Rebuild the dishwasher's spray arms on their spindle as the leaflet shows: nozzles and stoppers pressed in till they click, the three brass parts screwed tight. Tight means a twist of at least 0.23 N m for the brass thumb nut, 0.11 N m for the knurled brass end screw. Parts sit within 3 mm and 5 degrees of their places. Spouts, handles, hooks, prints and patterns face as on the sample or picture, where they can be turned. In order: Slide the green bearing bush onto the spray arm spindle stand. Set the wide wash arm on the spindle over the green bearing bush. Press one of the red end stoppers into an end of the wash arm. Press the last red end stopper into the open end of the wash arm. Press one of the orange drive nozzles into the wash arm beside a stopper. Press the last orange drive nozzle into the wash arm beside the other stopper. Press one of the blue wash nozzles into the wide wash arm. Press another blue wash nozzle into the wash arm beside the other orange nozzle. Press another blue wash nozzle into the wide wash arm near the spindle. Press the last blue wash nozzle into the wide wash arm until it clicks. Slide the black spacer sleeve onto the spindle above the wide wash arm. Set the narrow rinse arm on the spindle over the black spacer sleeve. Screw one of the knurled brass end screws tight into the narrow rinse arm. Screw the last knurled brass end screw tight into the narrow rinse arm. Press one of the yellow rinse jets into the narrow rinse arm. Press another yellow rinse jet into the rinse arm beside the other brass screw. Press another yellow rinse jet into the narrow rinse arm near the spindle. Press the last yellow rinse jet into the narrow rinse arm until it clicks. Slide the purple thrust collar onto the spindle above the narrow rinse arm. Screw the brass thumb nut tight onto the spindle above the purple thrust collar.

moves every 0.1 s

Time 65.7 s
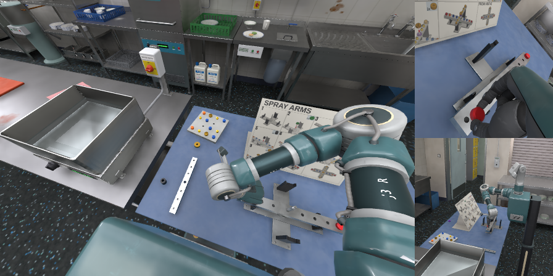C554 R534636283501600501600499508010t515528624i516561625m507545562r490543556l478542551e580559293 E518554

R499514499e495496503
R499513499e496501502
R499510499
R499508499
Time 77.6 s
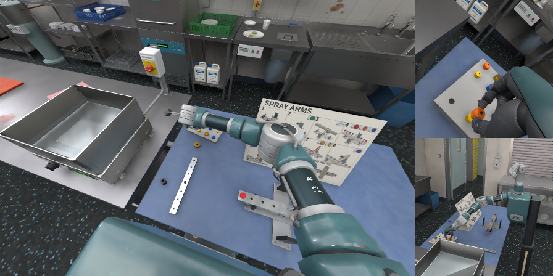C554 R484641370499600506526494596006t515532624i516560625m507544564r490541557l478541552e549578300 E518554

R528483470499520499500
R529484469499520499500
R529486469499520500500r499501499
R529487470500521500500e519487499
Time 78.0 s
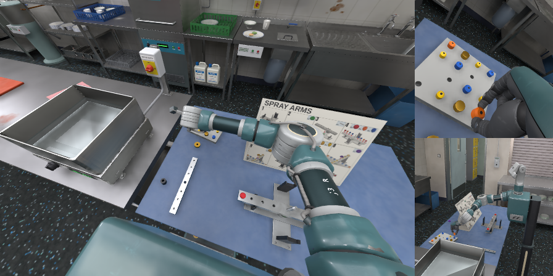C554 R496634358501600506552495585006t515532624i516561625m507545562r490542556l478542551e558577298 E518554

R530489470500521499500e517477501
R530490470499521499500e517473501
R531491469499520500500e518476499
R531492469499520500500e518475498
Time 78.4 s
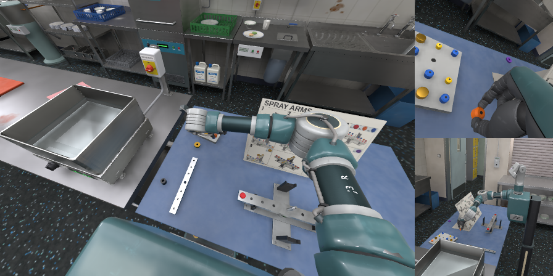C554 R509630346503600506575494566006t515532624i516561625m507545562r490543556l478542551e566568298 E518554

R531493469499521500500e517476497
R531494470499521500500e514474497
R531495470499521499500e517474495
R532496470499521499500e516476494
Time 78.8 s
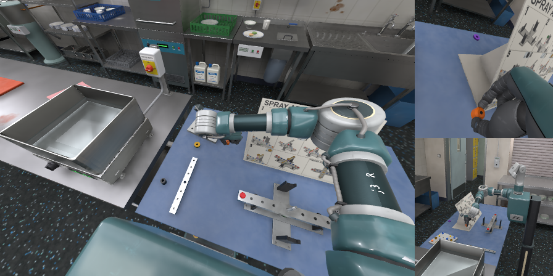C554 R521627335503600505589495546006t515532624i516561625m507545562r490543556l478542551e573557297 E518554

R532497470499520500500
R532498470499520500500
R531499469499521500500
R531499470499521500500
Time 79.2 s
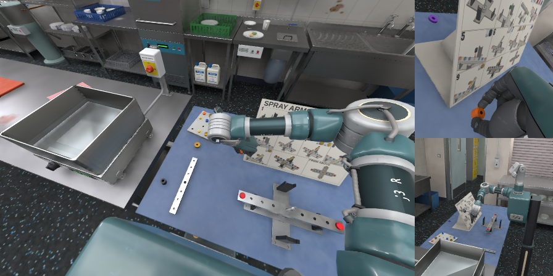C554 R536627322505600503599495514006t515532624i516561625m507545562r490543556l478542551e582555292 E518554

R531500470499520500500
R532501470500520499500
R532501470500520499500
R531501471499520500500
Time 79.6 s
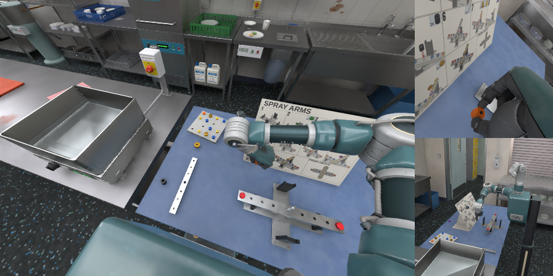C554 R550627310505600501599495485006t515532624i516561625m507545562r490543556l478542551e594558284 E518554

R531502471499520500500
R531503471500520500500
R532503470500520500500
R532503471500520500500
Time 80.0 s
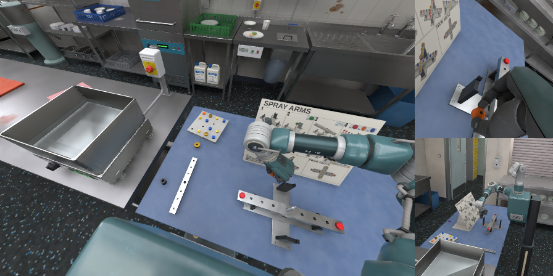C554 R562628299505600500592496461006t515532624i516561625m507545562r490543556l478542551e606559271 E518554

R532503471499520499500
R531504471499520499500
R531504471499520500500
R532504471500520500500
